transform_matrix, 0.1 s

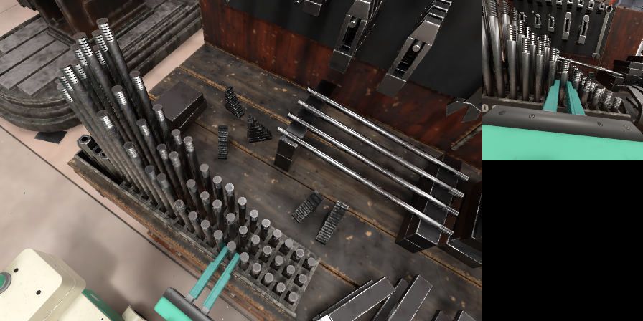R 321 590 105, 0 100 0, 100 0 0, 17. Camera 401 512 722, -27 41 -87, 83 56 0
matrix: -0.003 1.000 -0.003 0.321 -0.001 0.003 1.000 0.590 1.000 0.003 0.001 0.105; gripper: 0.017

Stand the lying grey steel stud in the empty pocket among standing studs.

matrix: -0.003 1.000 -0.003 0.321 -0.003 0.003 1.000 0.590 1.000 0.003 0.003 0.100; gripper: 0.000
